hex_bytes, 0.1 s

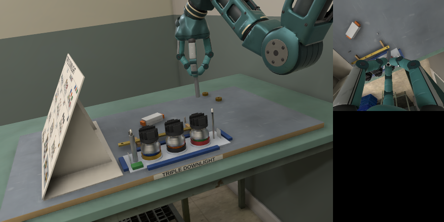R 60 201 809, 0 100 1, 78 1 -63, 8, tips 0 -12 151, 10 6 150, -11 7 150. Base. Camera 1219, -4 36 93, 99 11 0

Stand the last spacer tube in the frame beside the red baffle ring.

7978C47E5800800800FFF800800800800800800800800800800800800
